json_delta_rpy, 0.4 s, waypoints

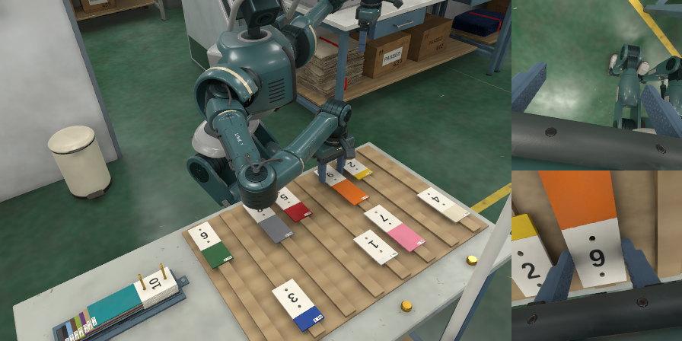R 343 -152 825, 0 1 -100, -50 -87 -1, 55. L 273 359 1014, 1 1 -100, 1 -100 -1, 110. Base. Camera 609 -1002 1570, -40 66 -63, 88 48 -6

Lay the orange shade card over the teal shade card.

{"right": {"position": {"x": -0.5, "y": -2.3, "z": 26.4}, "rotation": {"roll": 0.0, "pitch": 0.0, "yaw": -2.4}, "grip": 0.41}}
